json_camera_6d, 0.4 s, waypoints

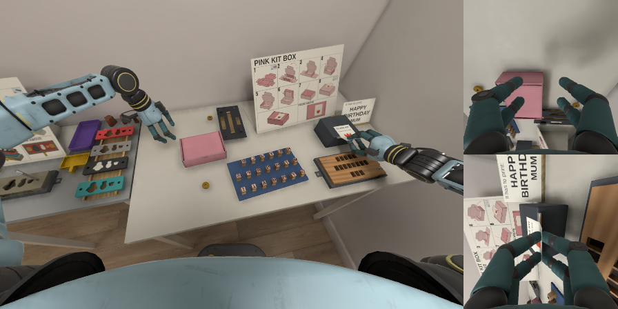R 472 -61 614, -18 -42 89, 10 89 44, 0, tips 19 -4 130, 19 6 129, -19 5 129, -19 -5 130. L -242 -87 605, 23 49 84, -26 -80 54, 54, tips 18 35 131, 19 -35 131, -19 -35 131, -19 35 131. Base. Head 0 56. Camera 563, 0 -56 -83
{"right": {"position": [0.472, -0.061, 0.614], "rotation": [0.977, -0.174, 0.121, 0.104, 0.891, 0.442], "gripper": 0.000, "thumb": [0.019, -0.004, 0.130], "index": [0.019, 0.006, 0.129], "middle": [-0.019, 0.005, 0.129], "ring": [-0.019, -0.005, 0.130]}, "left": {"position": [-0.242, -0.087, 0.605], "rotation": [-0.937, 0.345, 0.058, -0.262, -0.800, 0.540], "gripper": 0.054, "thumb": [0.018, 0.035, 0.131], "index": [0.019, -0.035, 0.131], "middle": [-0.019, -0.035, 0.131], "ring": [-0.019, 0.035, 0.131]}, "base": [0.000, 0.000, 0.000], "head": [-0.001, 0.976]}

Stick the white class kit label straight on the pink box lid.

{"right": {"position": [0.475, -0.055, 0.550], "rotation": [0.977, -0.173, 0.122, 0.102, 0.892, 0.441], "gripper": 0.000, "thumb": [0.019, 0.023, 0.111], "index": [0.019, -0.030, 0.101], "middle": [-0.019, -0.030, 0.101], "ring": [-0.019, 0.030, 0.101]}, "left": {"position": [-0.241, -0.086, 0.602], "rotation": [-0.936, 0.346, 0.059, -0.262, -0.801, 0.538], "gripper": 0.054, "thumb": [0.018, 0.035, 0.131], "index": [0.019, -0.035, 0.131], "middle": [-0.019, -0.035, 0.131], "ring": [-0.019, 0.036, 0.131]}, "base": [0.000, 0.000, -0.001], "head": [-0.001, 0.974]}
